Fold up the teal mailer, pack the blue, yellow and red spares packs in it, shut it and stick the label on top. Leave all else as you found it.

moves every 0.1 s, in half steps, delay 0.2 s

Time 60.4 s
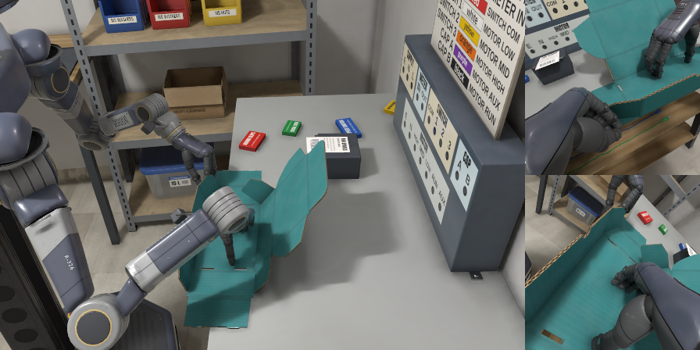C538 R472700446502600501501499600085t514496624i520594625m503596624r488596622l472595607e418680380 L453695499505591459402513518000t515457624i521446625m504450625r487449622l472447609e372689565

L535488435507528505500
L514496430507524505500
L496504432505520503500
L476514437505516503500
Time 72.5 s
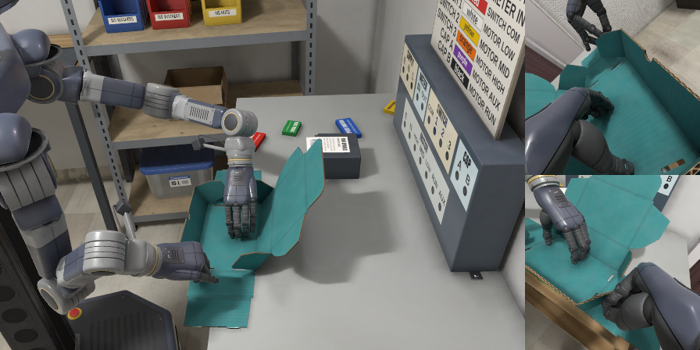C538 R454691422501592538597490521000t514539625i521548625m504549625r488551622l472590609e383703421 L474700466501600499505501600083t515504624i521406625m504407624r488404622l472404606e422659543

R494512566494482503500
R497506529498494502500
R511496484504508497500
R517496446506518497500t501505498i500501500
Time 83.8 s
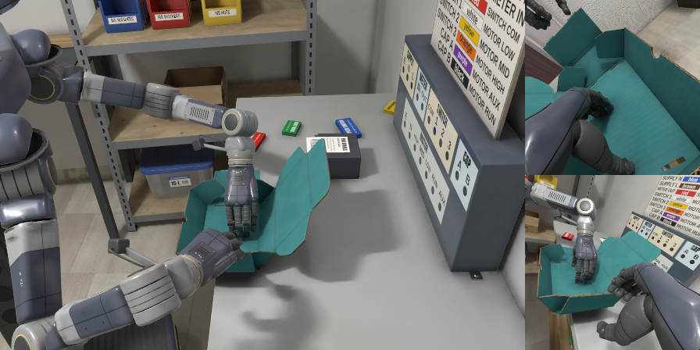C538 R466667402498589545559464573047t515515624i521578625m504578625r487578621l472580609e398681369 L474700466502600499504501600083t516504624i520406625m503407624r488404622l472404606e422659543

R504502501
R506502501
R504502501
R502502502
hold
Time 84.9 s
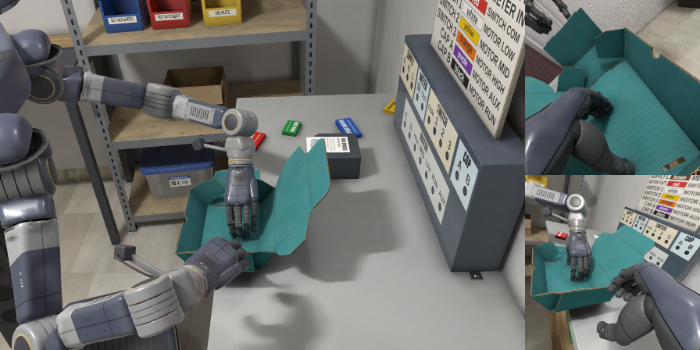C538 R470671397495586551569466564047t515515624i521578625m504578625r487578621l472580609e397681370 L474700466502600499504501600083t516504624i520406625m503407624r488404622l472404606e422659543

R509512496501506504500
hold
hold
hold
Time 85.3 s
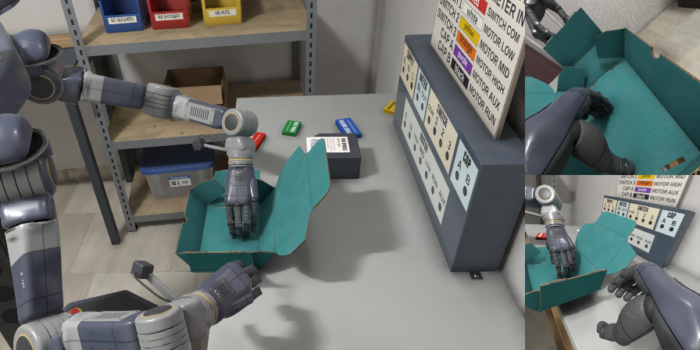C538 R473676394493583556577469556047t515515624i521578625m504578625r487578621l472580609e397682371 L474700466501600499504501600083t516504624i520406625m503407624r488404622l472404606e422659543

hold
R545510502500506500500t500493500i500507500m500508500r500508500l501505500
R588522504500512502500e538482495
R601526510500516502500e546480496
R596526513500516500500l500502500e545486504
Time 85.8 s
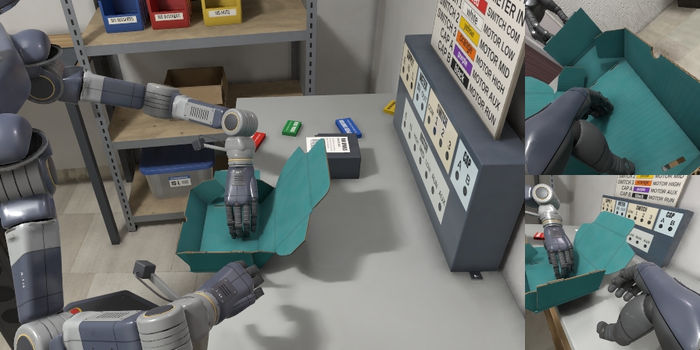C538 R480677395495583556579469553055t514512624i521582625m504582625r487582622l473584609e402680370 L474700466502600499504501600083t516504624i520406625m503407624r488404622l472404606e422658543

R582520518502512500500e542490509
R567516520500510500500l499502500e534492508
R542510529500508500500e518500511
R522506541e506508513
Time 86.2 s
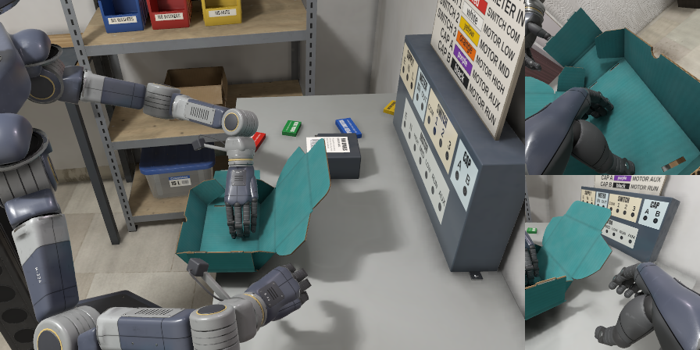C538 R499682398499582557584469545061t515509624i521585625m504585625r487586621l473587609e411677371 L474700466501600499504501600083t516504624i520406625m503407624r488404622l472404606e422659543

R506502558e499516516 L493548507
R496496570e495520517
R481486550
R463478523
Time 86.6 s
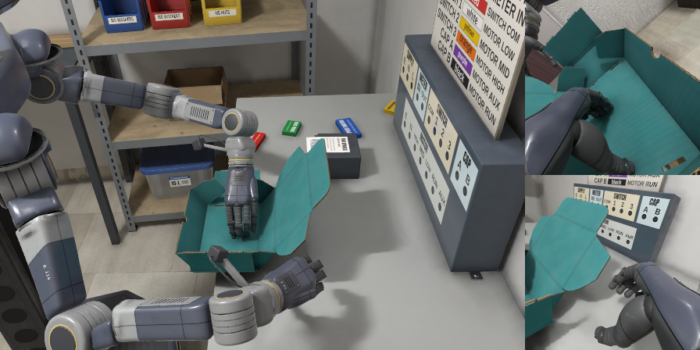C538 R503683406501582557585469543062t514508624i521585625m504585625r487586621l472588609e412679374 L474700466501600499504501600083t516504624i520406625m503407624r488404622l472404606e422658543

R447470508i500501500
R446470504i500501500
R493494495
R542520484
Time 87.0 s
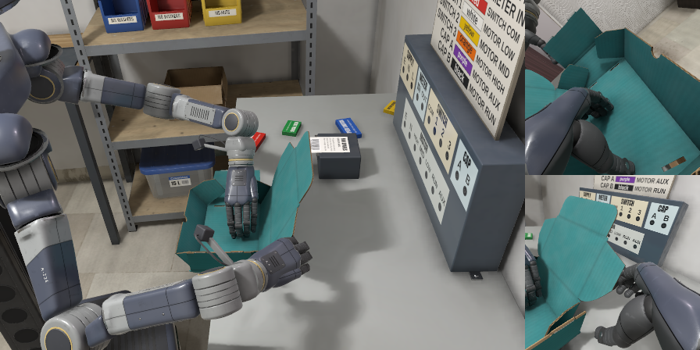C538 R494677412502582557585469542062t515508624i521585625m504585625r487586621l472588609e406683375 L474700466501600499505501600083t516505624i520406625m503407624r488404622l472404606e422658543

R544534486500496502500
R521540494503492506500
R504542499508484513500
R496540501511478518500e525480493
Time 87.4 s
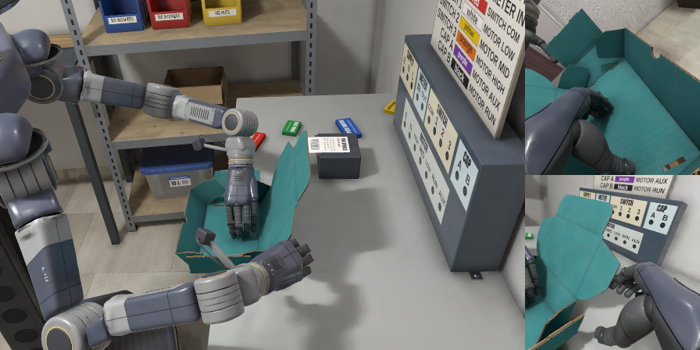C538 R499681410499582557585470544062t515508624i521585625m504585625r487586621l472588609e410681375 L474700466501600499504501600083t516504624i520406625m503407624r488404622l472404606e422658543

R492536501512474520500
R492532503510474521500
R493530507510474523500
R494528509510472523500
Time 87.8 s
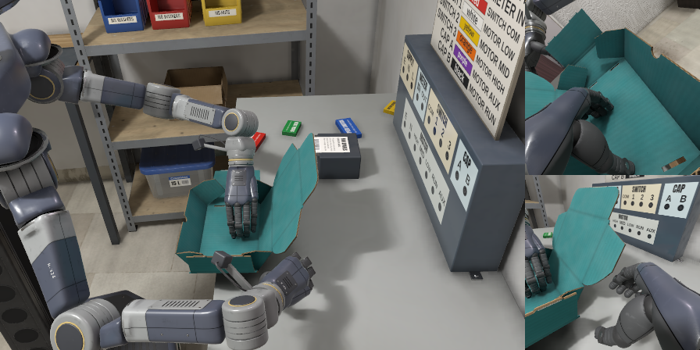C538 R497689410478575562579477556062t515508624i521585625m504585625r487586621l472588609e417676375 L474700466501600499504501600083t516504624i520406625m503407624r488404622l472404606e422658543

R494526511508472523500
R495522515506476521500
R494516523504482513500
R497510531503486506500
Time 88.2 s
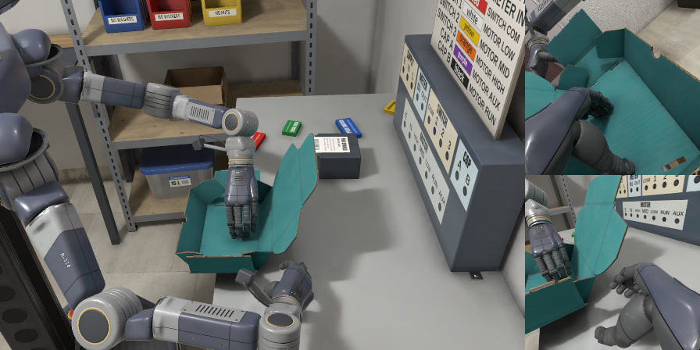C538 R494695412454565560570485570062t515508624i521585625m504585625r487586621l472588609e429669378 L474700466501600499504501600083t516504624i520406625m503407624r488404622l472404606e422658543

R501506549504490499500
R501504561505494495500
R500504543505498495500
hold
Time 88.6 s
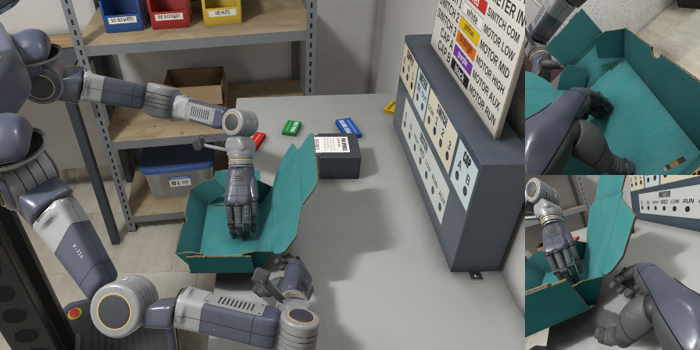C538 R493696421446561557563485576062t515508624i521585625m504585625r487586621l472588609e431671382 L474700466501600499504501600083t516504624i520406625m503407624r488404622l472404606e422658543

hold
hold
hold
hold
